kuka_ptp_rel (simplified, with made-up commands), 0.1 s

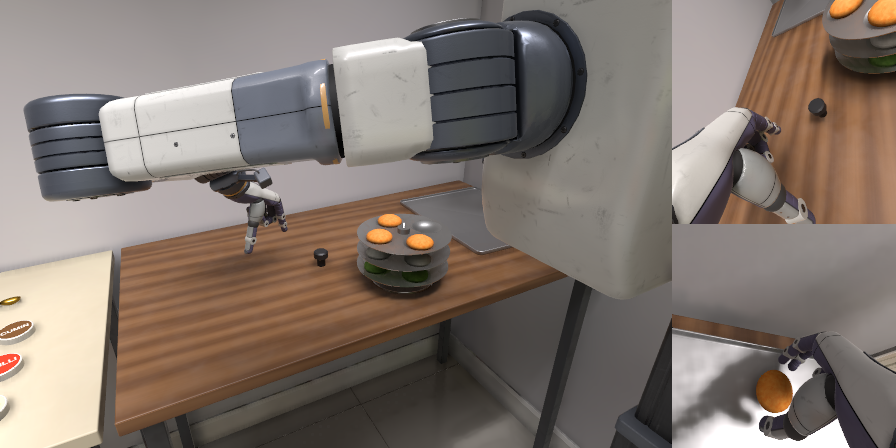R joints 82 42 -117 67 -102 90 -30, 549 -443 32, 0 0 -100, -51 -86 0, 67, tips 15 6 125, 24 88 126, 6 87 125, -10 40 66, -21 39 59. L joints 76 60 -95 91 105 -41 -38, 563 268 103, 0 0 -100, -54 84 0, 71, tips 15 12 123, 15 -104 124, 6 -44 75, -10 -41 66, -21 -40 59. Torso joints 737. Base. Camera -208 463 484, 83 -38 -42, -43 -90 -3

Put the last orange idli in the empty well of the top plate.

R: PTP_REL {A1 -0.14, A2 -0.13, A3 0.00, A4 -0.24, A5 0.01, A6 -0.10, A7 -0.06}
R: GRIP(66.8)
L: PTP_REL {A1 -0.01, A2 -0.03, A3 0.01, A4 -0.06, A5 0.04, A6 -0.01, A7 -0.04}
L: GRIP(70.8)
